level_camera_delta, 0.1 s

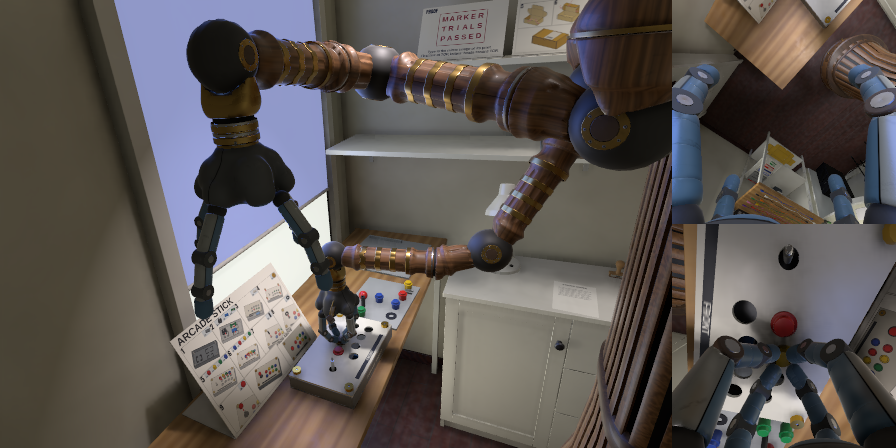R -44 798 984, 0 100 0, -58 0 81, 18, tips 0 -20 176, 18 0 176, 0 17 176, -18 -1 176. L -133 273 505, 0 100 0, 47 0 88, 195, tips 0 110 179, 110 0 179, 0 -110 179, -110 0 179. Base. Camera 1722, -3 39 92, 100 7 0

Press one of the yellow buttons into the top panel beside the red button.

R500501500500500500518t500493502i510500502m500511503r489501503 L500500500500500500500 B500500500
